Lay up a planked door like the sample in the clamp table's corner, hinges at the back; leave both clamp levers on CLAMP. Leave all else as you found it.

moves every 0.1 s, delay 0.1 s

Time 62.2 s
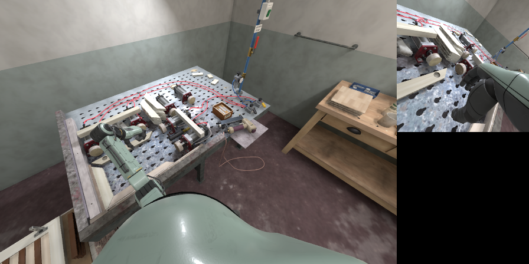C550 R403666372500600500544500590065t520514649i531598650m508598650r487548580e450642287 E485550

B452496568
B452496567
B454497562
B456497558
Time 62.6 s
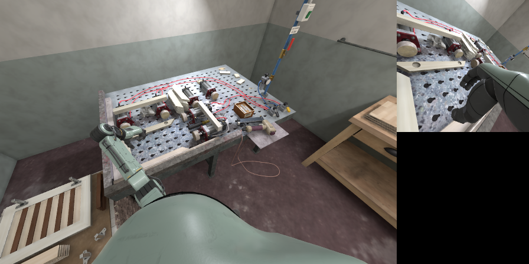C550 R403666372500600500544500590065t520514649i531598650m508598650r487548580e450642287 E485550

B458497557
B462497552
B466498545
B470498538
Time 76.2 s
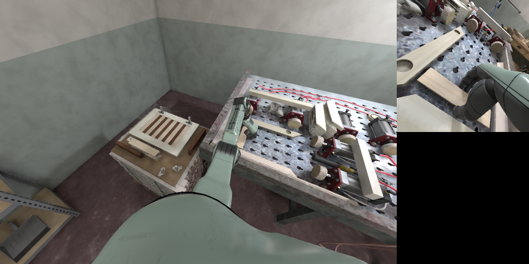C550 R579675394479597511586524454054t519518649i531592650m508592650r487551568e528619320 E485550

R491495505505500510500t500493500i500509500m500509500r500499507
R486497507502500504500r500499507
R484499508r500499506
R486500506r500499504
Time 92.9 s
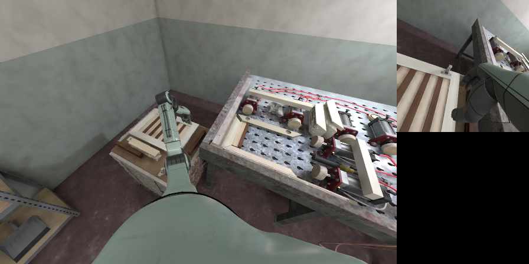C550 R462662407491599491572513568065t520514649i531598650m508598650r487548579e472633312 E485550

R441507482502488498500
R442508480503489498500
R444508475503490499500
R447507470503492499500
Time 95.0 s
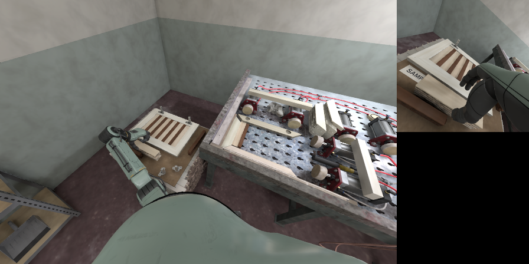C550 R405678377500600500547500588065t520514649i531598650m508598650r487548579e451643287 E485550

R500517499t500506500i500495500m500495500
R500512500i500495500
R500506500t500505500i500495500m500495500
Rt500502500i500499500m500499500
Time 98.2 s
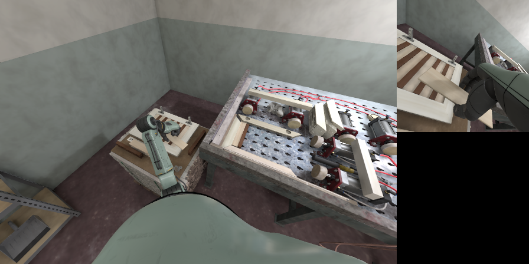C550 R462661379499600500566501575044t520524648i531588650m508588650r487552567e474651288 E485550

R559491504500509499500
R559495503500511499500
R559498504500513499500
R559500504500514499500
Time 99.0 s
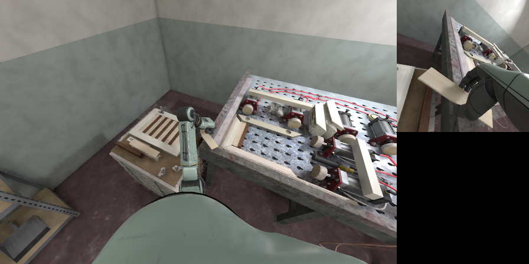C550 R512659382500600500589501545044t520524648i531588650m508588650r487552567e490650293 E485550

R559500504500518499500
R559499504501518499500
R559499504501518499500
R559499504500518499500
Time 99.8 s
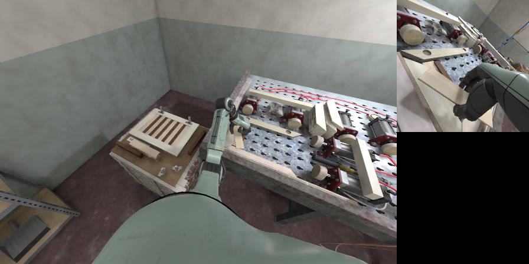C550 R568660385500600500599500486044t520524648i531588650m508588650r487552567e515636309 E485550

R549513504500519499500
R543512504500517499500
R538511503501516499500
R529509502501512499500
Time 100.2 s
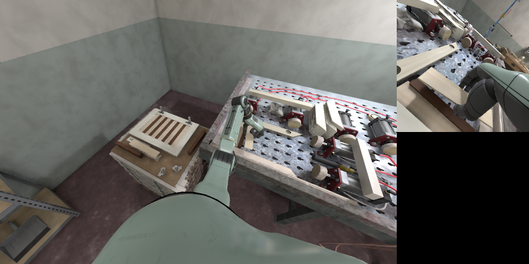C550 R588666386500600499592500460044t520524648i531588650m508588650r487552567e526624316 E485550

R519506502501508499500
R508502502
hold
R499500500500500500500
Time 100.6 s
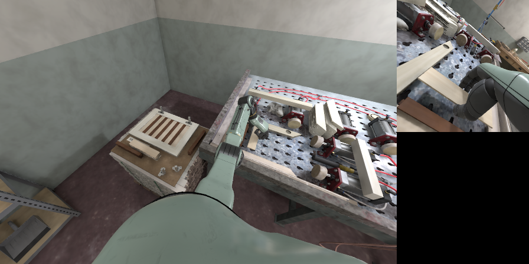C550 R594668386500600500588500453044t520524648i531588650m508588650r487552567e529620319 E485550

hold
hold
R499505500
R499511500
R499516499
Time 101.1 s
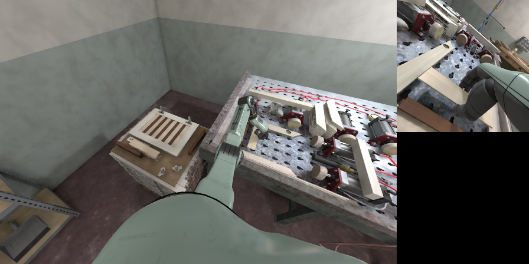C550 R594670386500600500588500453044t520524648i531588650m508588650r487552567e529620319 E485550

R500518500
R500515500
R500509500t500509499i499495500m500495499
R500503499501500501500t500503500i500498500m500498500
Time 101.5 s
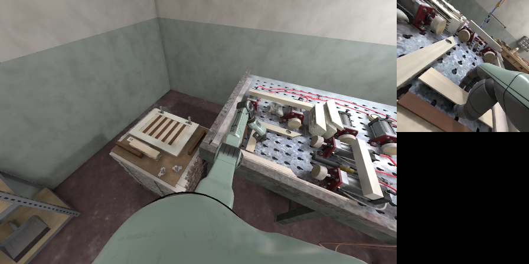C550 R593677386500600500588500453044t520524648i531588650m508588650r487552567e529620318 E485550

R501499500501500502500t500499500i500500499m500501500
R500499500501500503500i500501500
R499498501502500504500i500501500m500501500
R499496500505500508500t500499500i500501500m500501500
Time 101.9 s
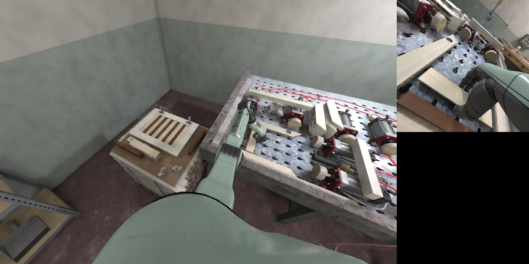C550 R593677386496600502588504453048t519522649i531589650m508589650r487552567e530620318 E485550

R500495499508500514500t500497500i500503500m500503500
R499494500509500517500t500494500i500507500m500507500r500498503
R496493502508500516500t500491500i500509500m500509500r500497507
R491495505505500510500t500492500i500508500m500508500r500497508
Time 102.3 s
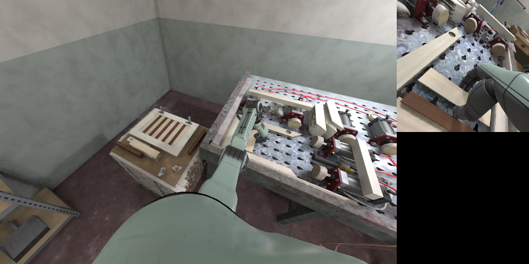C550 R592675387476596513585527455057t519518649i531594650m508595650r487551569e536620315 E485550

R486497507502500504500r500499507
R484498508r500500505
R487499507
R491500505r500500502
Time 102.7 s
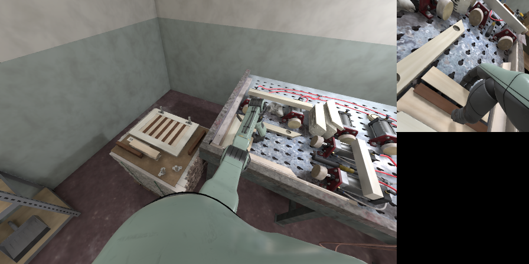C550 R586673390470594516583534456070t519512649i531601650m508601650r487549578e534620316 E485550

R494500503500500501500
hold
hold
hold
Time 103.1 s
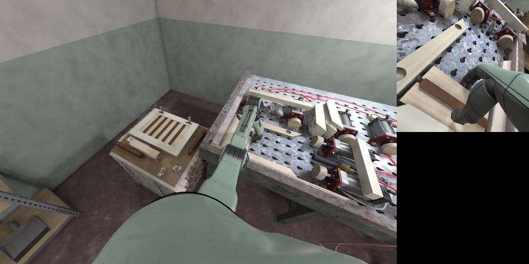C550 R584673391470594516583534456071t519512649i531602650m508602650r487549579e534620317 E485550

R502494499i500498500m500498499
R503487498500499500500
R498476498500494499500
R490470499499488499500t500502500i500498500m500499500
R481477501499481499500t500506500i500495500m500495501
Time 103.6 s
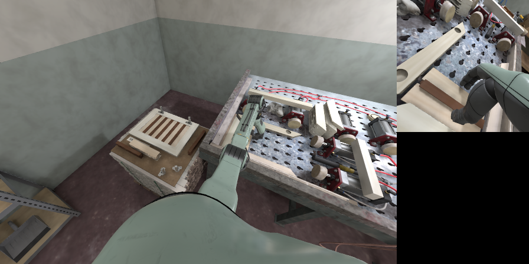C550 R583665391470594514586533461069t519512649i531600650m508600649r487549579e533620316 E485550

R475489503498476498500t500509500i500492500m500492501
R472496503498473497500t500510500i500490500m500490500
R472497502499472497500t500511500i500490500m500490500
R472496502500473498500t500501500i500499500m500498500
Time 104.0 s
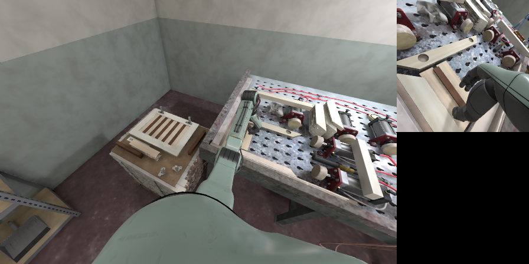C550 R573660391471596500595529495050t520522649i531590650m508591650r487549579e526627314 E485550

R473496502500473498500t500505499i500497499m500497499r500500498
R472496502500473498500t500499500i500497500m500497500r500499500
R472496501500473498500t500503500r500500501
R472496501500473498500t500503500i500499500m500499500r500500501
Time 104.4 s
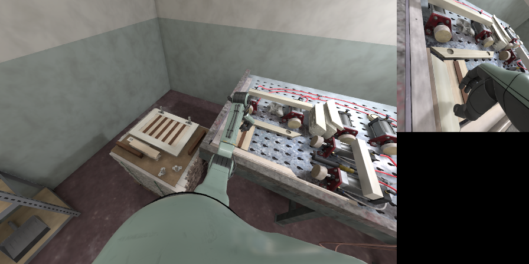C550 R560658392477597489590526535041t519525648i531586650m508586650r487548579e520633310 E485550

R472496501501473498500t500501500m500499500
R471496502501473498500i500499500
R472496501501473498500t500504500i500497500m500497500r500500499
R472498500502473498500t500501500i500500501m501500500r500500501
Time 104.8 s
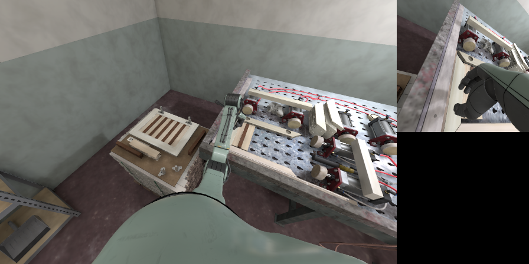C550 R548657392487598482569522569039t519527648i531584650m508584650r487548580e515638307 E485550

R472498501502473499500i500501500m500501500r500500501
R472498500502473499500
R472498500502473499500
R472499500502474499500
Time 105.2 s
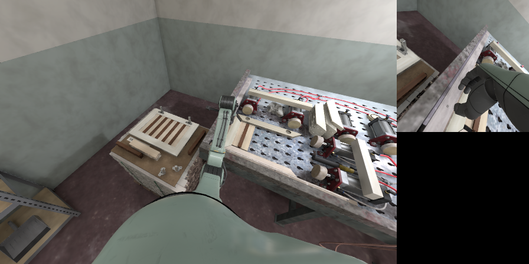C550 R536656392498598482534517592038t519528648i531585650m508585650r487548580e511642304 E485550

R473499500503474500500
R473499500503473500500
R473499500502473500500
R472498500502473501500
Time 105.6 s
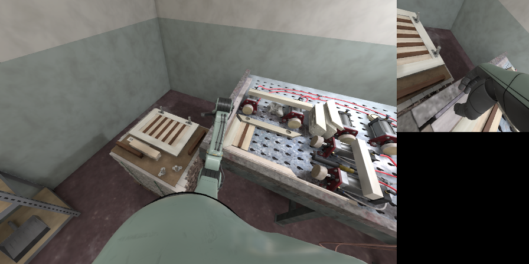C550 R526655393506599486499514599038t519528648i531585650m508585650r487549580e510643302 E485550

R473498500503473501500
R473499500503474501500
R473499499502474502500
R474498499502473502500
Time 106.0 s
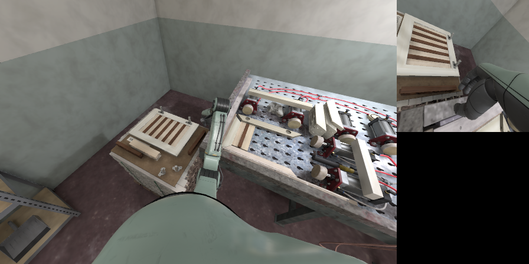C550 R512655393510599495454509588038t519528648i531585650m508585650r487549580e508643303 E485550

R474499500502473502500
R475499500502474502500
R477498500502477502500
R483499500501483502500
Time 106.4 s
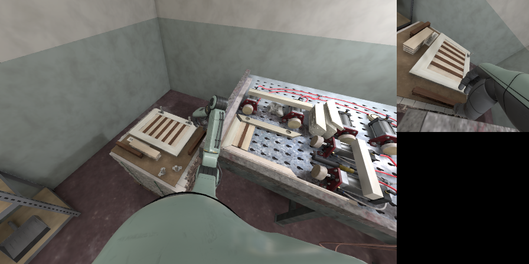C550 R500654393509600502422505563038t519528648i531585650m508585650r487549580e507640306 E485550

R490500500500490502500
R496500500500495501500
hold
hold
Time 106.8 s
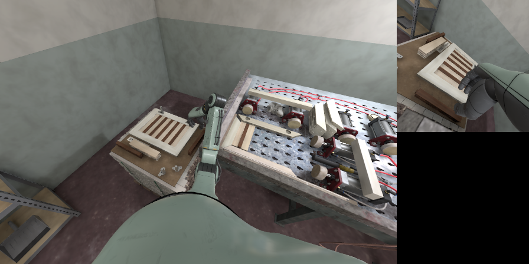C550 R496654393507600504414504551038t519528648i531585650m508585650r487549580e507639307 E485550

hold
R500504500e500505500
R500511500e500512500
R500514500e500515500
R500510500e500511500
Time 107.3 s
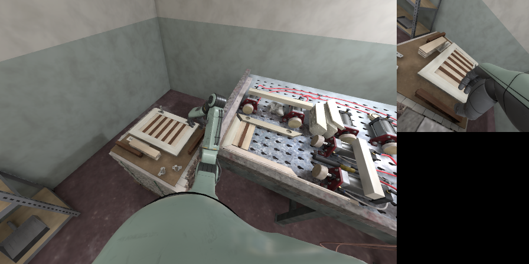C550 R496654393507600504414504551038t519528648i531585650m508585650r487549580e507640307 E485550

hold
hold
hold
hold
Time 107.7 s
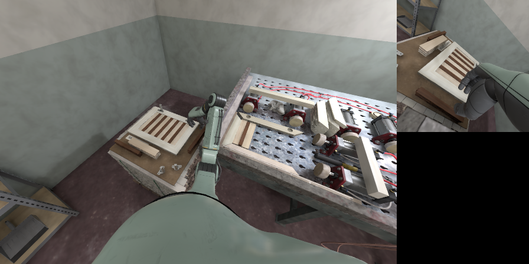C550 R496654393507600504414503551038t519528648i531585650m508585650r487549580e507639308 E485550

R500507500
R500513500499500500500
R499523500497500499500
R499531500497500499500
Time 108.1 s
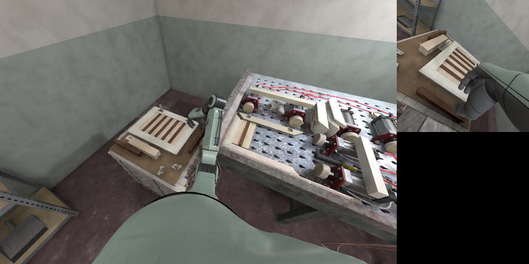C550 R496658393507600503414504551038t519528648i531585650m508585650r487549580e507640306 E485550

R499536500497500499500
R500537500496500499500
R500536500497500499500
R500534500498500499500
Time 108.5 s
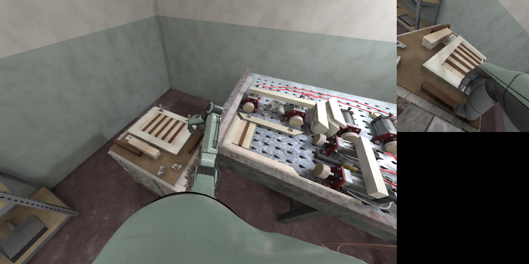C550 R496674393508600497414509551038t519528648i531585650m508585650r487549580e506642304 E485550

R500528500
R500522500499500500500t500501500i500499500m500498500
R500517500t500504500i500496500m500495500
R500512500i500496500
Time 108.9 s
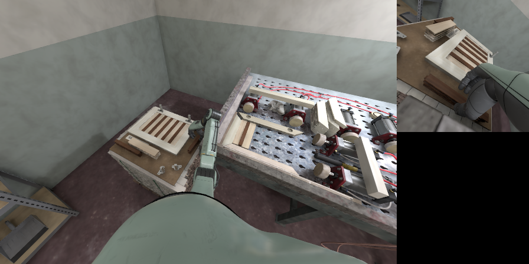C550 R496686393509599494414511551036t520528648i531584650m508584650r487549580e505643303 E485550

R500507500t500504500i500496500m500496500
Rt500499500i499500500m500499500r500500499
Rt500504499i500498499m500497499r500500498
Rt499500500i500499500m500499500r500500499
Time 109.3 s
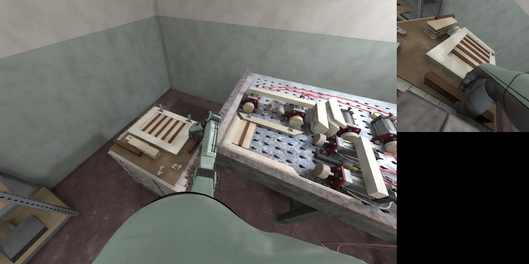C550 R496688393509599494414510551028t520532648i530580649m508579650r487549579e505644302 E485550

Rt500503500i500496500m500496500r500500501
Rt500502501i500497501m500496501r500500501
Rt500503500i500496500m500495500
Rt500504500i500496500m500496500
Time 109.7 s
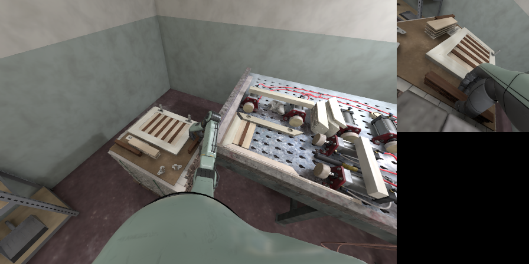C550 R496688393509599494414510551022t519535649i531576650m508575650r487549580e505644302 E485550

Rt500503499i500499500m500498499
Rt501510498i499497499m500495498r500500497
Rt501516495i499494497m500492496r500500496
Rt501517495i499493497m500491496
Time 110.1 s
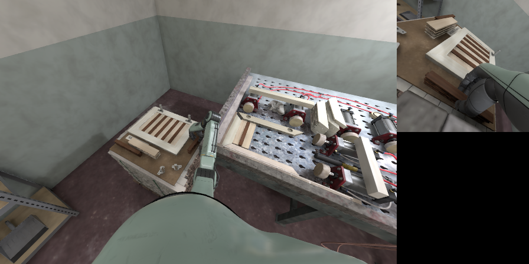C550 R496688393509599494414510551019t520536648i530575649m508574650r487549577e505644302 E485550

Rt501517495i499492498m499491496r500500497
Rr500500497
Rr500500497
Rr500501497
